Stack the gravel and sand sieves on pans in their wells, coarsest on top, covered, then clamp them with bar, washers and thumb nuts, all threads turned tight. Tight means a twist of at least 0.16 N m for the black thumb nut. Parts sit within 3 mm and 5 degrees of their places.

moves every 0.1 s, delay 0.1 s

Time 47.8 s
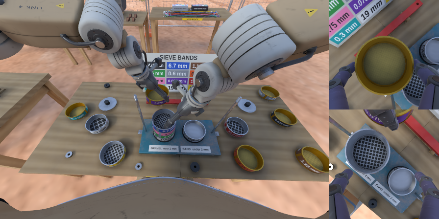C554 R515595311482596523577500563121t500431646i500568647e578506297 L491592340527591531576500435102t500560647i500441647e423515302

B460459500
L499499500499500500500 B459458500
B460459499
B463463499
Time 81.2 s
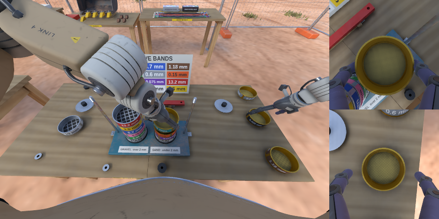C553 R630621335501596527600499500121t500431646i500568647e635532265 L500600312527591531576500435100t500559646i500443647e435514303

hold
R499509499 L499503499e502503501
R500520500 L498507500
R500521500e496507510 L498509500
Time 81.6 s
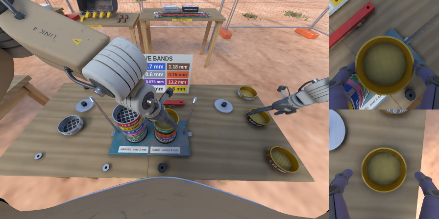C553 R630624335501596527600499500121t500431646i500568647e635533266 L500601312527591531576500435100t500559646i500443647e435514303

R499515500 L499508499
R499510499 L499506499
R499507498 L499505498
hold
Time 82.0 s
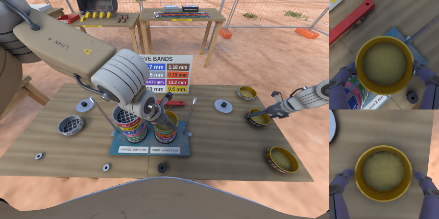C553 R631632335501596527600499500121t500431646i500568647e634535268 L500606312527591531576500435100t500559646i500443647e435517304

R499499499
hold
hold
R499498499500501500500t500506500i500496500 L499499499t500484501i500523500
Lt500495501i500508501
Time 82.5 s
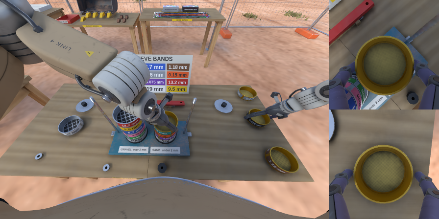C553 R631633335501596527600499500120t500431646i500568647e634536268 L500606312527591531576500435100t500559646i500443647e436517305

Ri500496500 Lt500501500i500499500
Rt500502500i500496500 Lt500503500i500497500
Rt500502500i500496500 Lt500505500i500496500
Rt500502500i500496500 Lt500508500i500491500
Rt500498500i500496500 Li500493500
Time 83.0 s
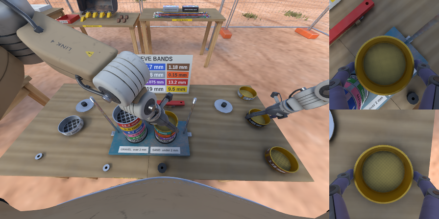C553 R631633335501596527600499499106t500438646i500561647e634536268 L500606312527591531576500435110t500564646i500438647e436518305

Ri500501500 Lt500503500
Rt500506501i500491501
Rt500516502i500479501
Rt500522501i500470500
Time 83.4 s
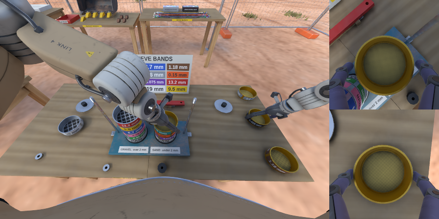C553 R631633335501596527600499499104t500438646i500558647e634536268 L500606312527591531576500435121t500569646i500432647e436518305

hold
Rt500520501i500470499
R498496498i500469499 L498497499
R496491499500499500500 L498489500500499500500
R493485499 L496480503500498500500
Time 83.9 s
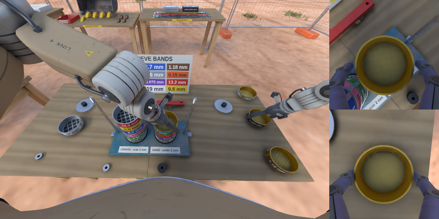C553 R630632335501596527600499499101t500440646i500558647e634536268 L500606312526591531576500435121t500569646i500432647e435517304

R485479500500498500500 L491472508500496500500
R476475501500497500500 L485468514500493500500
R464475502500495500500 L475469522500490500500
R454476502500494500500 L467472528501488500500
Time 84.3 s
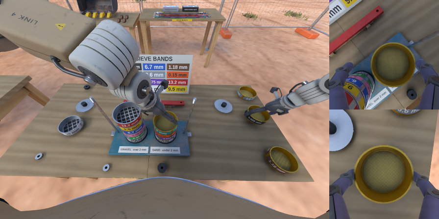C553 R623624336500596528600499503101t500440646i500558647e634533268 L495594317524591533581500442121t500569646i500432647e431511302

R450478502500494500500 L460479528501487500500
R449479503500494500500 L456483526501486500500
R448481502499495500500 L452488522501486500500
R448481500499495500500 L449491518500486500500
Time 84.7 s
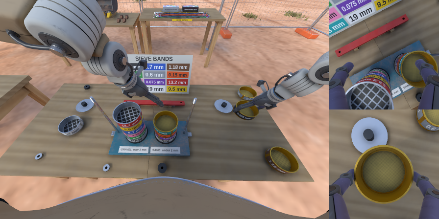C553 R602616337498596528599499512101t500440646i500558647e630528273 L478586329517591538591500458121t500569646i500432647e417507299

R449481500500494500500 L447495513500486500500e467499487
R448480500500494501500 L447497508500486500500e468495483
R448480499500494501500 L446500504500486501500e467500484
R448481499500494500500 L446502501500487501500e467507486
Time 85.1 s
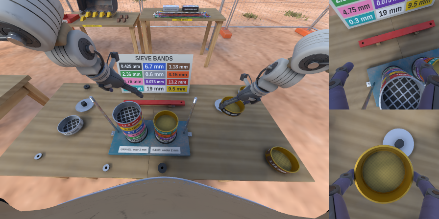C553 R581608337495596527598499520101t500440646i500558647e622523282 L456584334510591540597499477121t500569646i500432647e402505293

R448482499500494500500 L445506500500486501500e467512486
R449482499500495500500e465486520 L447508499500486500500e469514485
R448482497500494501500e463486519 L447511497500485500500e471515484
R449482496500494501500 L449513496499485501500e476510484
